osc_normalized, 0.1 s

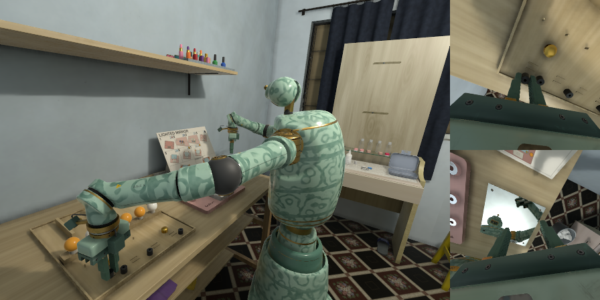R 460 -307 144, 0 -1 -100, 34 -94 1, 61. L 476 647 43, -1 -1 -100, -1 -100 1, 17. Base. Camera 66 972 500, 31 -91 -26, -94 -34 5

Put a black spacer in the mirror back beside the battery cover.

[0.000, 0.000, 0.000, 0.000, 0.000, 0.000, -0.11, -0.002, -0.076, 0.117, -0.006, -0.003, -0.078, 0.82, 0.000, 0.000, 0.000]
